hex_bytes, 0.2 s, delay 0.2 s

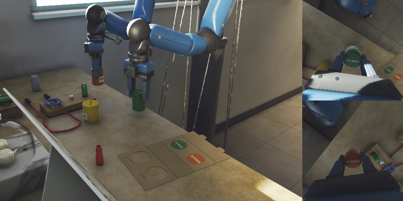R -213 398 1135, -3 100 -4, 5 -4 -100, 49. L -36 415 943, 0 100 0, 84 0 -54, 49. Base. Camera 499, 1 42 91, 100 -2 0

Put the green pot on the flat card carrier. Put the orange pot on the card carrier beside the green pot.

8157FE80080080080084C80080080080080080085F800800800
